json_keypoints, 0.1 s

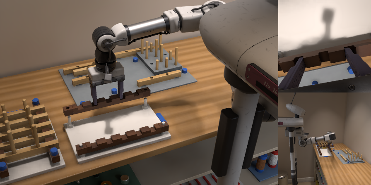R 646 272 96, 1 -1 -100, 2 100 -1, 80. Base. Camera -380 593 855, 76 -32 -57, -39 -92 0
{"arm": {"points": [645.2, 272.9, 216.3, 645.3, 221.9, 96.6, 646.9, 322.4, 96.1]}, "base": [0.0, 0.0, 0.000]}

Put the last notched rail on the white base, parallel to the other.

{"arm": {"points": [643.8, 272.6, 212.4, 643.8, 226.9, 92.6, 645.2, 317.5, 92.3]}, "base": [-0.1, 0.0, 0.000]}
